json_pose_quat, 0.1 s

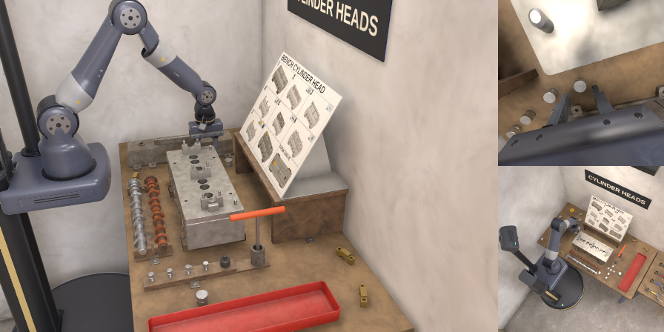R 507 55 39, 0 0 -100, -100 -2 0, 44. Base. Camera 290 -1362 793, 22 84 -49, 97 -26 -1
{"arm": {"position": [0.507, 0.055, 0.039], "rotation": [0.002, 0.714, -0.700, -0.001], "gripper": 0.044}, "base": [0.000, 0.000, 0.000]}

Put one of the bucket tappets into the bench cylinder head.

{"arm": {"position": [0.507, 0.054, 0.030], "rotation": [-0.001, 0.711, -0.703, 0.001]}}
